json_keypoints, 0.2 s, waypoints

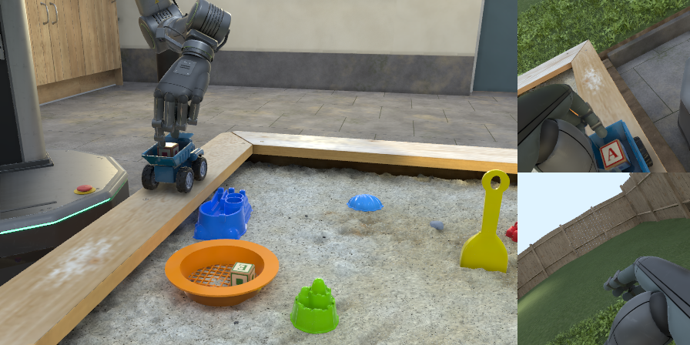R 572 -508 794, 97 11 -24, 19 -90 38, 114, tips 18 -13 147, 25 124 148, 5 125 149, -15 125 145, -33 123 122. L 356 305 410, -17 -8 -98, -72 69 7, 28, tips 18 -24 148, 18 -88 149, 7 -51 88, -12 -48 79, -26 -47 71. Camera 1299 -21 658, -83 47 -32, 49 87 0
{"right": {"points": [455.8, -521.0, 823.0, 558.7, -447.7, 768.8, 584.6, -569.1, 819.9], "thumb": [17.8, -12.6, 147.0], "index": [25.1, 124.1, 148.4], "middle": [4.7, 124.6, 149.1], "ring": [-14.9, 125.1, 144.7], "little": [-33.4, 122.9, 122.4]}, "left": {"points": [376.6, 314.8, 527.3, 339.0, 321.4, 411.1, 373.3, 288.3, 408.0], "thumb": [17.6, -24.1, 147.7], "index": [18.2, -87.9, 149.4], "middle": [7.4, -51.4, 87.8], "ring": [-11.6, -47.8, 78.6], "little": [-25.5, -46.7, 70.7]}}

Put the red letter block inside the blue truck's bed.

{"right": {"points": [455.7, -520.7, 823.3, 558.7, -447.4, 769.2, 584.5, -568.8, 820.4]}, "left": {"points": [381.3, 336.7, 555.0, 337.7, 337.4, 439.0, 385.7, 298.3, 437.3], "thumb": [17.6, -13.1, 147.7], "index": [17.2, -97.9, 149.4], "middle": [7.0, -51.9, 87.1], "ring": [-11.6, -47.2, 77.9], "little": [-25.3, -46.7, 70.9]}}
